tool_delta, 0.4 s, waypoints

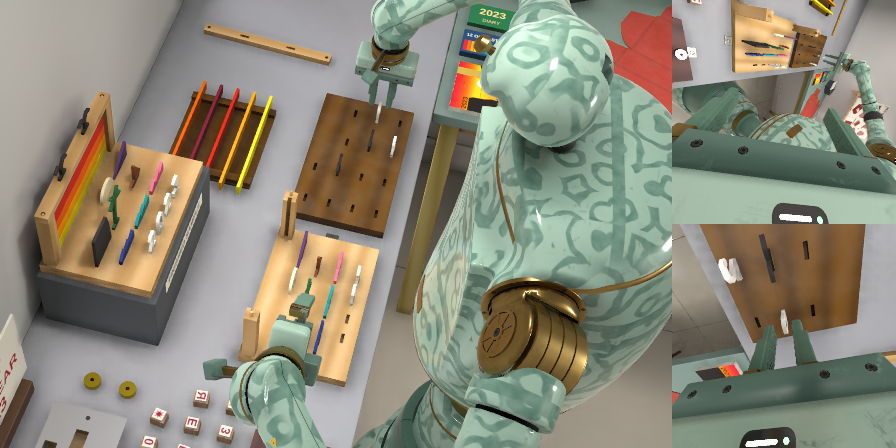R 226 1570 1497, 0 100 -1, -97 0 23, 22. L 63 1330 803, 19 64 75, 16 -77 62, 110. Base. Camera 1628, 7 80 60, 100 -9 0

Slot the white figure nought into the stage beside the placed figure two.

R499500532500499500500 L500500500 B500500500
